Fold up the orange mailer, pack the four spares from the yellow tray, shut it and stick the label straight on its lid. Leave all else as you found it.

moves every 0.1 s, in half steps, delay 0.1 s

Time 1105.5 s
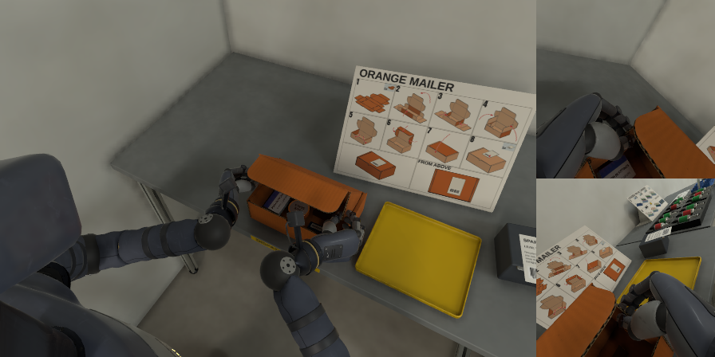C551 R531675362520542589598500478001t515540623i521557625m505555624r488554621l473555609e530683259 L482675394572541556561500421000t516458623i520444625m504445625r487445621l473446609e387678345

hold
Rt500497500i500502500m500503500r500503500l500503500
Rt500494501i500505501m500505501r500507500l500507500
Rt500494501i501505500m500506501r500507500
Rt500495501i501505500m499505501l500507500
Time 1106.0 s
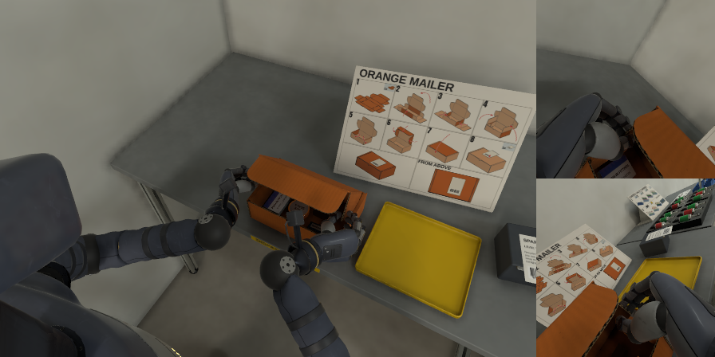C551 R530676363520542588598500479010t515535623i520562625m505560624r488559621l473560609e530683259 L482675394572541556561500421000t516458623i520444625m504445625r487445621l473446609e387678345

Rt500495500m499504501r500504501l500505500
Rt500495500i500503500m500504500r500504501l500505500
Rm500503500
Rm500502500r500502500
hold
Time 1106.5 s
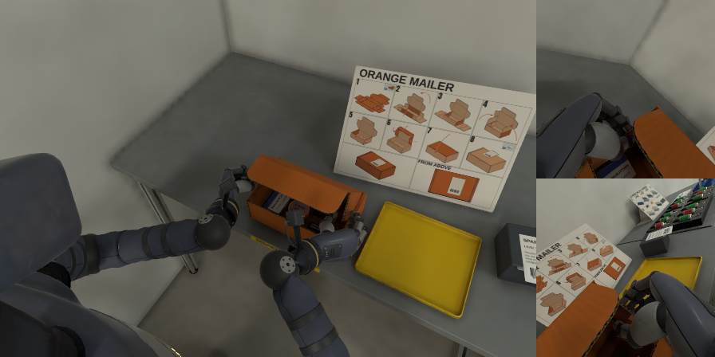C551 R530676363519542588598500479025t515527624i521567625m504567625r488567622l473569609e530683259 L482675394572541556561500421000t516458623i520444625m504445624r487445621l473446609e387678345

hold
R499500497
R497492480
R494482460499498502500
R500470450496488500500 Lt499488495i500509497r500501500
R510464453489476499500e556478453
R518466464485468498500e571464454
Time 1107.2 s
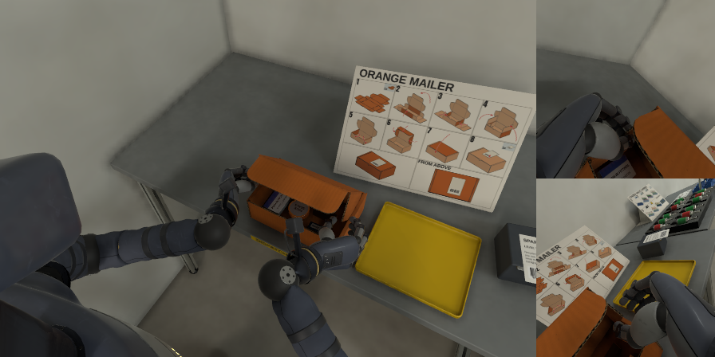C551 R529672356516544588598500482026t514527624i521568625m504568625r488568622l473570609e532683254 L482675394572541556561500421000t516459623i521444625m504445624r487446621l473446609e387678345

R521470478485466498500e573458458
R524474486485466498500e571452462
R523476487485464498500t501499500l500501500e570446463
R521474491486464497500e566442468
R517472494485466494500t500498500i500501500m500501500r500501500l500502500e560438474
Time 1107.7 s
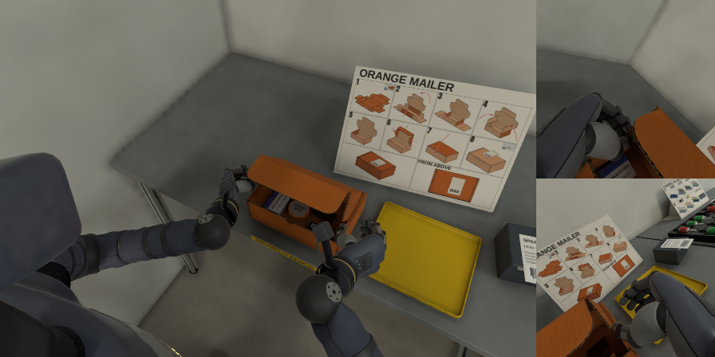C551 R534665349490556583599498513026t515527624i521568625m504568625r488568622l473570609e551671243 L482675394572541556561500421000t516459623i521444625m504445624r487446621l473446609e387678345

R512470500485468490500
R506470506483470486500t500497500i500503500m500503500r500503500l499503500
R499470513484472480500
R492470518486474476500t500496500i500504500m500504500r500504500l500503500
R486470522488478473500
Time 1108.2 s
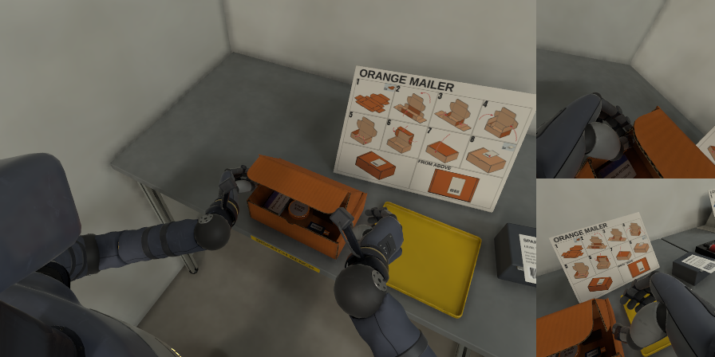C551 R535657349475569568591491541031t515524624i521570625m504570625r488571622l472573609e563658242 L482675394572541556561500421000t516459623i521444625m504445624r487446621l473446609e387678345

R479470525490482469500t500496500i500504500m500504500r500504500l500503500
R478470527490482469500l500503500
R477470529490482469500t500496500i500503500m500503500r500503500l500504500
R477470529490482469500i500503500m500503500r500503500l500503500
R476470528491482467500t500496500i500503500m500503500r500503500l500503500
